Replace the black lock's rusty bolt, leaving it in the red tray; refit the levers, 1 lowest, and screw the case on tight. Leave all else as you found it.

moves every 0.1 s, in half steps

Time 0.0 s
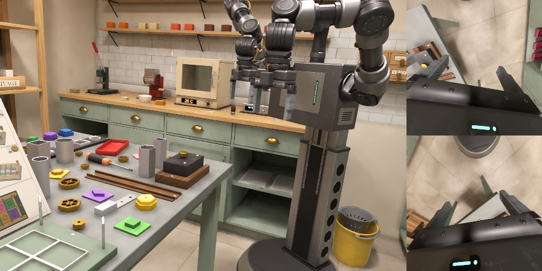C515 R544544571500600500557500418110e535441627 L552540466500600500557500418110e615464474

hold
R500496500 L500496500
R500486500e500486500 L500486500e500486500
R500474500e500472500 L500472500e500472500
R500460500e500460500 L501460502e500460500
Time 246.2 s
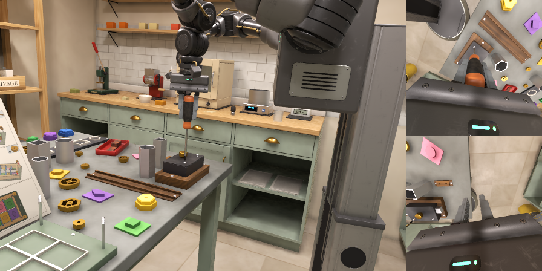C515 R486558558500600500522500598024e527463596 L492549475500600500400500491029e468451426

L500514500500428500500
L499516498500480500500
L499512498500542500500
L502506499500592500500
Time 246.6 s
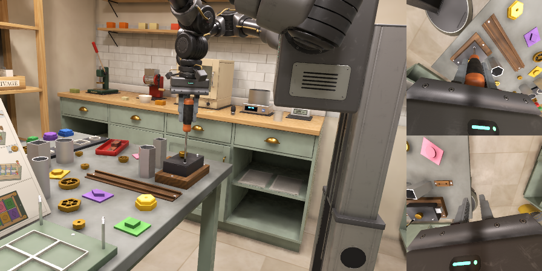C515 R486558558500600500522500598024e526463596 L492551475500600500400500491029e468454426

L502506499500616500500e508486508
L502506499500620500500
L500506500500620500500
L500506500500622500500e509486505
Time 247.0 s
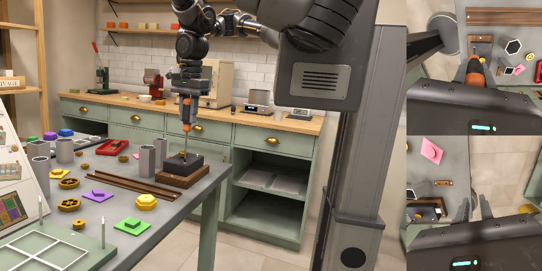C515 R486558558500600500522500598024e526463596 L492551475500600500427500568029e469451427

L499506498500624500500
L501506497500624500500
L502506499500622500500e508486508
L500506500500622500500
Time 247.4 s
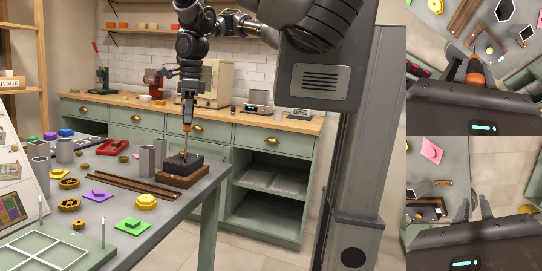C515 R486558558500600500522500598024e527463596 L492551475500600500504500600029e471448428

L500506500500622500500
L499506498500622500500e509488505
L499506498502622499500
L499506498500622500500e509488507
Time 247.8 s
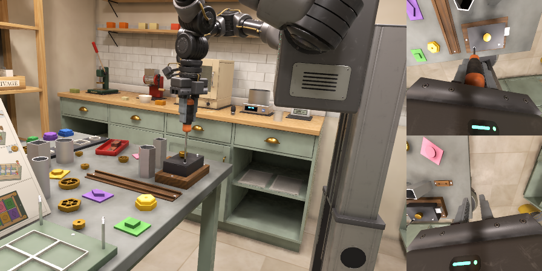C515 R486558558500600500522500598024e526463596 L492551475500600500578500563029e473444429

L500506500500622500500
L500506500500624500500e513486512
L500506500499622498500
L500506500499622498500
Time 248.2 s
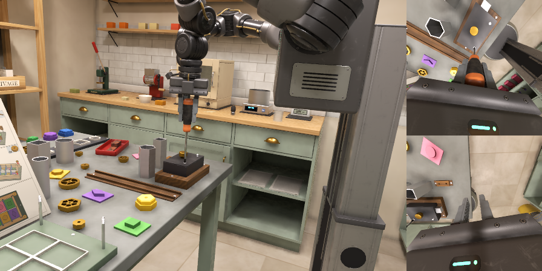C515 R486558558500600500522500598024e527463596 L492551475500600500598500482029e475441430

L500506500500622500500e511488511
L500508500500622500500
L500508500499620498500
L500508500499612498500e496506502
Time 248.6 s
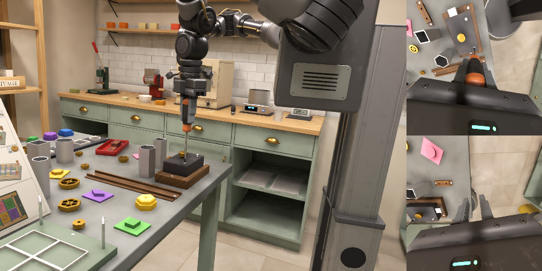C515 R486558558500600500522500598024e526463596 L492551475500600500551500414029e477438432

L500508500499576498500e492512497
hold
hold
hold
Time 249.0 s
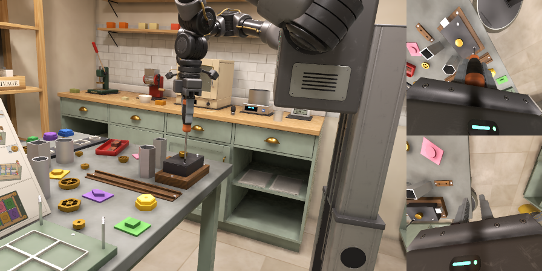C515 R486558558500600500522500598024e527463596 L492551475500600500531500405029e477439432

hold
L502494499
L502482499499494498500
L499482498499454498500
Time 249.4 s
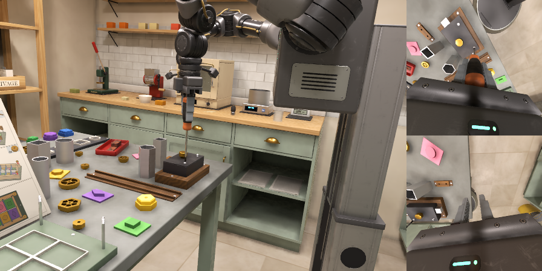C515 R486559559500600500522500598024e527463596 L492549475501600499535499406029e477438431

L499490498500410500500
L502498499501386502500e488512492
L502500499501382502500
L500500500500380500500
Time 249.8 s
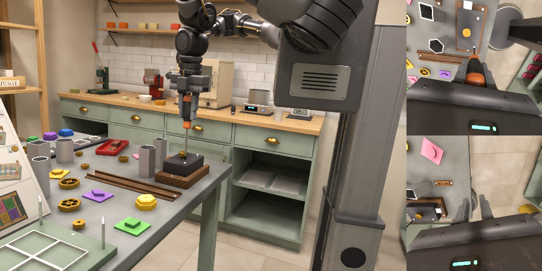C515 R486558558500600500522500598024e527463596 L492548475500600500592500461029e475440429

L500500500500382500500e491512493
L502500499500382500500
L502500499500382500500
L502498499500380500500e489516494
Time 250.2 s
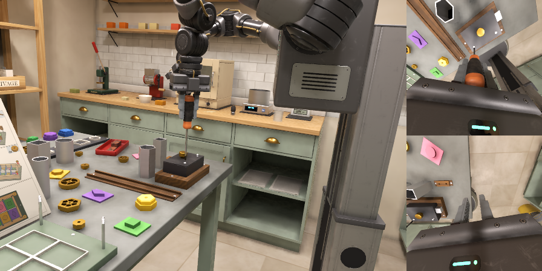C515 R486558558500600500522500598024e527463596 L492548475500600500590500543029e472443428

L500498500500380500500
L500500500500380500500e493514499
L500500500500382500500
L502500499498380501500
